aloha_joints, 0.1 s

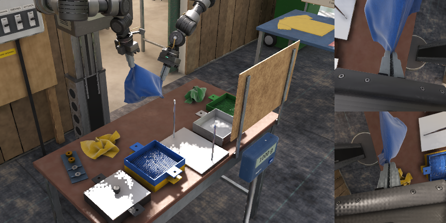R joints 101 18 -102 128 -65 -1 109, 390 -68 348, 0 21 -98, 100 0 0, 2. L joints 80 41 -115 121 -35 -13 67, 392 131 204, 0 -51 -86, -100 0 0, 4. Torso joints 928. Base. Camera 1512 -998 1049, -58 60 -55, 72 70 1
[1.393, 0.716, -2.015, 2.108, -0.611, -0.224, 1.172, 0.03, 1.771, 0.320, -1.787, 2.239, -1.139, -0.014, 1.908, 0.02, 0.928, 0.000, 0.000, 0.000]

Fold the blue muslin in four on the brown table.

[1.302, 0.735, -1.994, 2.029, -0.493, -0.162, 1.046, 0.02, 1.765, 0.348, -1.770, 2.223, -1.116, -0.009, 1.870, 0.00, 0.929, 0.000, 0.000, -0.001]
